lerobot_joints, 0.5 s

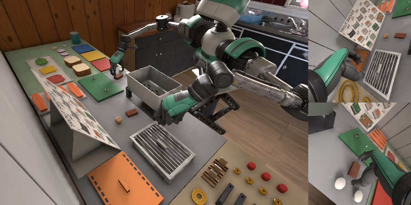R joints 90 67 -93 93 98 -44 -18, 562 -283 45, -2 1 -100, 78 63 -1, 74, tips 15 2 125, 24 92 125, 7 92 125, -10 40 66, -22 40 59. L joints 90 91 -64 109 93 -70 4, 475 399 234, -1 1 -100, -96 26 1, 30, tips 15 -24 124, 24 -69 125, 6 -69 125, -10 -40 66, -21 -39 59. Torso joints 228. Base. Camera 670 735 638, -27 -71 -65, -95 30 7
{"right_j1.pos": 89.9, "right_j2.pos": 66.9, "right_j3.pos": -93.1, "right_j4.pos": 92.9, "right_j5.pos": 97.7, "right_j6.pos": -44.2, "right_j7.pos": -17.7, "right_grip.pos": 77, "right_thumb_x.pos": 15.2, "right_thumb_y.pos": 2.3, "right_thumb_z.pos": 124.5, "right_index_x.pos": 23.7, "right_index_y.pos": 91.6, "right_index_z.pos": 125.4, "right_middle_x.pos": 6.6, "right_middle_y.pos": 91.6, "right_middle_z.pos": 125.1, "right_ring_x.pos": -9.8, "right_ring_y.pos": 40.0, "right_ring_z.pos": 65.9, "right_little_x.pos": -21.5, "right_little_y.pos": 39.6, "right_little_z.pos": 59.0, "left_j1.pos": 89.5, "left_j2.pos": 91.2, "left_j3.pos": -63.8, "left_j4.pos": 109.4, "left_j5.pos": 93.3, "left_j6.pos": -69.9, "left_j7.pos": 3.9, "left_grip.pos": 31, "left_thumb_x.pos": 15.0, "left_thumb_y.pos": -24.4, "left_thumb_z.pos": 124.3, "left_index_x.pos": 23.7, "left_index_y.pos": -69.3, "left_index_z.pos": 125.3, "left_middle_x.pos": 6.3, "left_middle_y.pos": -69.2, "left_middle_z.pos": 125.0, "left_ring_x.pos": -10.2, "left_ring_y.pos": -40.2, "left_ring_z.pos": 66.1, "left_little_x.pos": -21.1, "left_little_y.pos": -39.3, "left_little_z.pos": 59.2, "t1.pos": 228.0, "forward.pos": 0.0, "left.pos": 0.0, "turn_left.pos": 0.0}

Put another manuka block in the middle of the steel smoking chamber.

{"right_j1.pos": 88.9, "right_j2.pos": 66.0, "right_j3.pos": -93.3, "right_j4.pos": 92.1, "right_j5.pos": 97.1, "right_j6.pos": -43.0, "right_j7.pos": -18.2, "right_grip.pos": 77, "right_thumb_x.pos": 15.2, "right_thumb_y.pos": 2.4, "right_thumb_z.pos": 124.5, "right_index_x.pos": 23.6, "right_index_y.pos": 92.2, "right_index_z.pos": 125.3, "right_middle_x.pos": 6.5, "right_middle_y.pos": 92.4, "right_middle_z.pos": 125.1, "right_ring_x.pos": -9.9, "right_ring_y.pos": 40.0, "right_ring_z.pos": 66.0, "right_little_x.pos": -21.3, "right_little_y.pos": 39.6, "right_little_z.pos": 58.8, "left_j1.pos": 89.5, "left_j2.pos": 91.2, "left_j3.pos": -63.8, "left_j4.pos": 109.4, "left_j5.pos": 93.3, "left_j6.pos": -69.9, "left_j7.pos": 3.9, "left_grip.pos": 31, "left_thumb_x.pos": 14.9, "left_thumb_y.pos": -24.4, "left_thumb_z.pos": 124.4, "left_index_x.pos": 24.0, "left_index_y.pos": -69.2, "left_index_z.pos": 125.2, "left_middle_x.pos": 5.8, "left_middle_y.pos": -69.2, "left_middle_z.pos": 125.1, "left_ring_x.pos": -10.2, "left_ring_y.pos": -40.0, "left_ring_z.pos": 65.5, "left_little_x.pos": -21.4, "left_little_y.pos": -39.3, "left_little_z.pos": 58.5, "t1.pos": 228.0, "forward.pos": 0.1, "left.pos": -0.1, "turn_left.pos": 0.0}
